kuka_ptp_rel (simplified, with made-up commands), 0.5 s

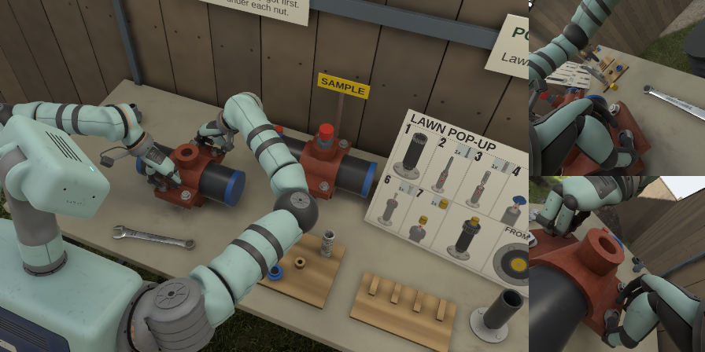R joints 92 43 -61 77 127 -79 -14, 592 -28 82, 0 0 -100, 8 100 -1, 13, tips 12 20 92, 14 55 92, 6 36 62. L joints 86 55 -59 117 112 -71 13, 445 20 82, 0 0 -100, -8 100 0, 15, tips 21 -19 93, 14 -55 91, 6 -37 62. Torso joints 149. Base. Camera -134 -499 1018, 58 26 -77, 40 -92 -1

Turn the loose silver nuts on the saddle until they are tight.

R: PTP_REL {A1 0.15, A2 -1.49, A3 1.04, A4 -6.05, A5 1.85, A6 -2.62, A7 -3.70}
R: GRIP(9.9)
L: PTP_REL {A1 -0.68, A2 2.24, A3 0.07, A4 5.11, A5 -1.54, A6 0.91, A7 3.02}
L: GRIP(10.0)
L: SET_thumb({thumb_x -1.2, thumb_y -0.5, thumb_z -0.7})
